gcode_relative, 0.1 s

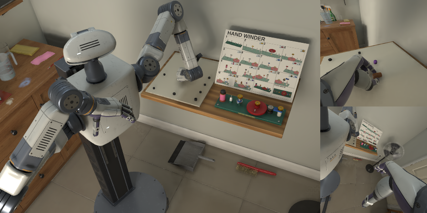R 299 -118 458, -1 0 -100, 18 98 0, 96, tips 15 -12 123, 21 106 124, 4 106 125, -13 107 122, -28 104 102. L -37 605 22, -14 57 -81, 97 24 0, 6, tips 16 -31 124, 16 -60 125, 7 -43 69, -10 -40 61, -21 -40 55. Base. Camera 935 -439 1186, -55 46 -70, 70 71 -9

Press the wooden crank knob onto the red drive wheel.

T2 G91 G1 X0.1 Y-0.2 Z3.4 A0.0 B0.0 C0.0 S0.0
